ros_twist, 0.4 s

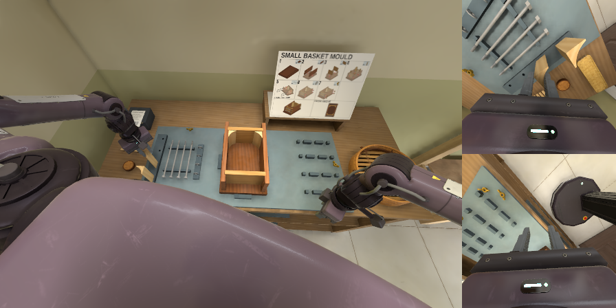R 363 -206 205, -1 -1 -100, -97 26 0, 38. L 312 534 151, 1 -1 -100, -92 39 -1, 21. Base. Head 25 60. Camera 115 29 824, 45 20 -87, 42 -91 0

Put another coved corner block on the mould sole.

right_twist: {linear: {x: 0.000, y: 0.000, z: 0.000}, angular: {x: 0.00, y: 0.00, z: 0.00}}
right_gripper: {position: 0.038}
left_twist: {linear: {x: 0.001, y: -0.001, z: 0.052}, angular: {x: -0.01, y: 0.01, z: -0.05}}
left_gripper: {position: 0.000}
cmd_vel: {linear: {x: 0.000, y: 0.000}, angular: {z: 0.000}}
head: {pan: 0.00, tilt: 0.00}
